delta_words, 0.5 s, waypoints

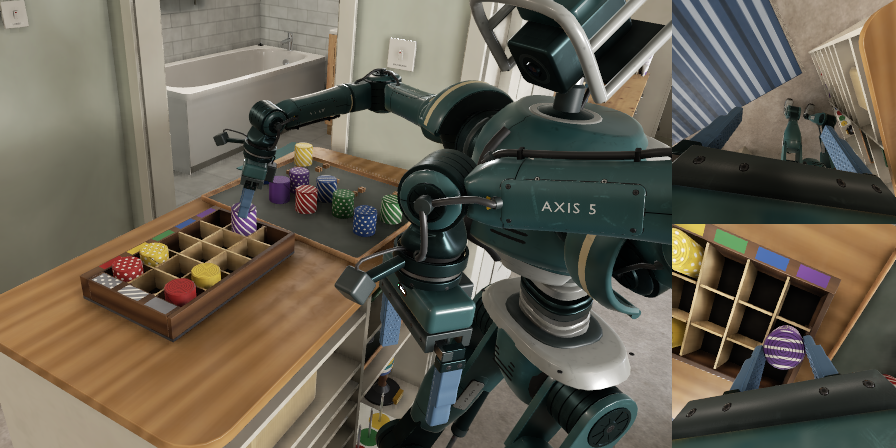R -172 556 1129, -25 97 -2, -9 0 100, 54. L 104 407 455, 0 100 0, -31 0 95, 110. Base. Camera 659, 3 46 89, 100 -6 0

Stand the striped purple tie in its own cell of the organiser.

R down 35 tipaway 0 close 6 L right 0 B500500500
